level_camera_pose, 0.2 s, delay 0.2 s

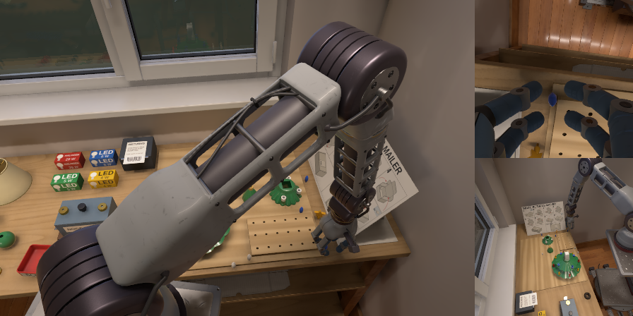R 252 832 441, -1 100 0, -97 -1 -25, 22, tips 19 -19 147, 18 19 146, -18 19 146, -18 -19 146. Base. Camera 908, -1 73 69, 100 2 0
R563708360499600500403499475022t500500500i500500500m500500500r500500500 B500500500

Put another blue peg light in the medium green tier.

R564709360500600500403500474022m500501500
